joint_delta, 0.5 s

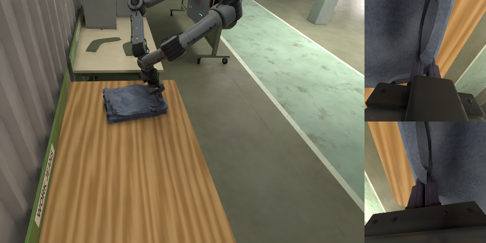R joints 66 12 -121 82 -57 0 -108, 293 -71 890, -34 0 -94, 94 -1 -34, 8. L joints 64 13 -118 81 -60 -2 69, 296 71 890, -33 0 -94, -94 1 33, 13. Torso joints 648. Base. Camera 782 1282 1810, -37 -67 -64, -91 40 12

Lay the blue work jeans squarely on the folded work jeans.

R501512503536499483517543 L499512504535494487518539 B500500500
